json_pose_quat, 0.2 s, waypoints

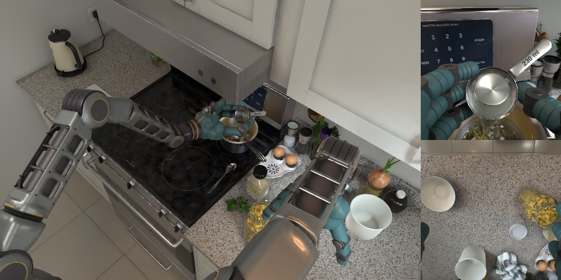R 690 -301 373, 0 0 -100, 0 100 0, 202, tips 0 -119 232, 37 116 235, 0 116 235, -37 116 235. L 1070 245 168, 94 -26 -21, -27 -96 1, 69, tips 0 51 231, 37 -31 235, 0 -46 234, -37 -35 234. Camera 162 -433 1359, 46 44 -77, 68 -73 -1
{"right": {"position": [0.690, -0.301, 0.373], "rotation": [0.001, 0.000, -1.000, 0.000], "gripper": 0.202, "thumb": [0.000, -0.119, 0.232], "index": [0.037, 0.116, 0.235], "middle": [0.000, 0.116, 0.235], "ring": [-0.037, 0.116, 0.235]}, "left": {"position": [1.070, 0.245, 0.168], "rotation": [0.088, 0.771, -0.102, 0.623], "gripper": 0.069, "thumb": [0.000, 0.051, 0.231], "index": [0.037, -0.031, 0.235], "middle": [0.000, -0.046, 0.234], "ring": [-0.037, -0.035, 0.234]}}

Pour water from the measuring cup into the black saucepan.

{"left": {"position": [1.071, 0.244, 0.168], "rotation": [0.091, 0.754, -0.100, 0.642], "gripper": 0.055, "thumb": [0.000, 0.027, 0.226], "index": [0.037, -0.017, 0.230], "middle": [0.000, -0.032, 0.231], "ring": [-0.037, -0.025, 0.231]}}
